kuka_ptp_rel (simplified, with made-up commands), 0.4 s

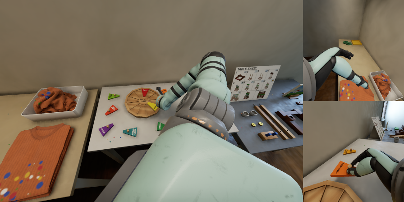R joints 17 90 -72 125 51 -116 -107, 252 -553 85, 62 -44 -65, -57 -82 0, 2, tips 13 29 105, 13 51 106, 5 38 55. L joints 92 88 -44 123 -139 103 -83, 464 239 559, 59 -52 -61, -63 -77 5, 81, tips 13 10 103, 18 -89 104, 3 -89 105. Torso joints 329. Base. Head -54 50. Camera 61 -63 632, 34 -52 -78, -81 -58 4

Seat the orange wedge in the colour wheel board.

R: PTP_REL {A1 10.81, A2 -12.32, A3 4.30, A4 -12.29, A5 41.54, A6 -27.72, A7 24.94}
R: GRIP(0.0)
L: PTP_REL {A1 -0.04, A2 0.04, A3 0.02, A4 0.06, A5 0.02, A6 -0.02, A7 0.04}
